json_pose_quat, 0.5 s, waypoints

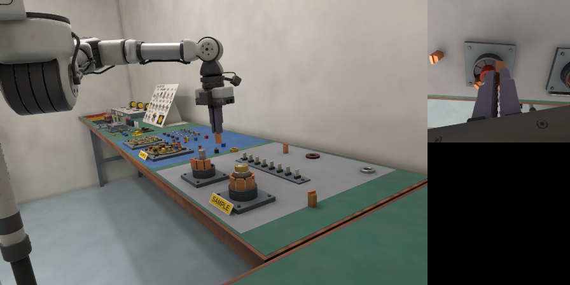R 661 109 148, 1 0 -100, 29 -96 0, 5. Base. Camera 240 -616 305, 47 85 -23, 86 -50 -8
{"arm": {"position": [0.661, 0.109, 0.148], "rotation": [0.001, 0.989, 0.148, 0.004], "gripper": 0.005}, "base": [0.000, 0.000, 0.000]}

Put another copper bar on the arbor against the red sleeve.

{"arm": {"position": [0.615, 0.161, 0.111], "rotation": [0.004, 1.000, 0.007, -0.001], "gripper": 0.000}}
